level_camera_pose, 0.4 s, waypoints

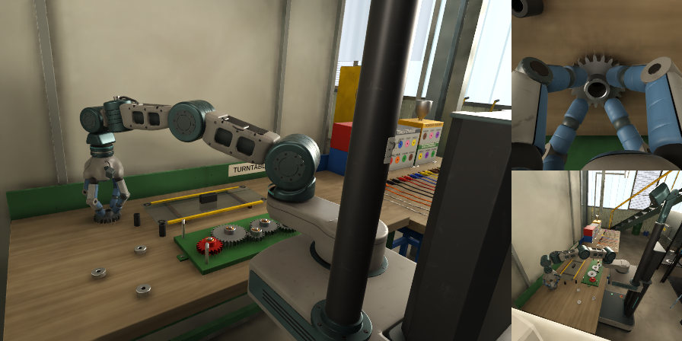R -419 405 859, 0 100 0, -98 0 17, 35, tips 0 -27 157, 28 0 157, 0 27 157, -27 0 157. Base. Camera 443, 2 30 96, 100 -6 0
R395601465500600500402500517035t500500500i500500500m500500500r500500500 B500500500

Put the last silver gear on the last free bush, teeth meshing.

R395604465500600500402500517009t500513494i481500491m500480491r519500491
